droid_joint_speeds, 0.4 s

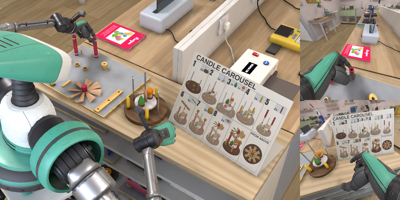R joints 17 64 -34 138 -153 52 -83, 423 -106 124, 18 65 -74, 97 -26 1, 51, tips 15 1 124, 15 92 126, 6 44 74, -10 40 66, -21 39 60. L joints 91 81 -103 82 70 -29 76, 579 526 113, 41 -36 -84, -66 -75 0, 8, tips 16 -31 124, 15 -64 125, 6 -44 74, -10 -41 66, -21 -39 60. Torso joints 305. Base. Camera -289 -935 1277, 47 57 -68, 77 -64 -1

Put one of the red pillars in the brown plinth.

[0.00, 0.00, 0.00, 0.00, 0.00, 0.00, 0.00, 0.47, 0.000, 0.000, 0.000, 0.000, 0.000, 0.000, 0.000, 0.000, 0.000, 0.000, 0.000, 0.000, 0.000, 0.000, 0.000, 0.01, 0.01, 0.01, 0.01, 0.01, -0.02, -0.02, 1.00, 0.001, -0.011, 0.000, 0.003, 0.010, -0.002, 0.000, 0.000, 0.000, 0.000, 0.000, 0.000, 0.000, 0.000, 0.000, 0.000, 0.000, 0.000, 0.000]
